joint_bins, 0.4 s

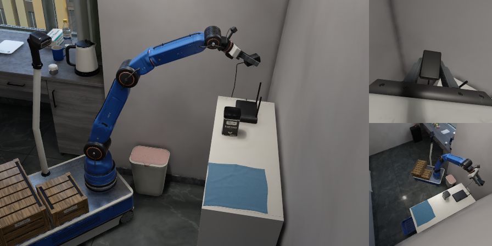R joints 43 17 47 18 59 155, 946 -609 1242, 78 -37 -51, -38 -92 9, 49. Camera -440 -1790 2121, 51 63 -59, 80 -59 6

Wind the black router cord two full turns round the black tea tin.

128 129 126 128 129 128 79
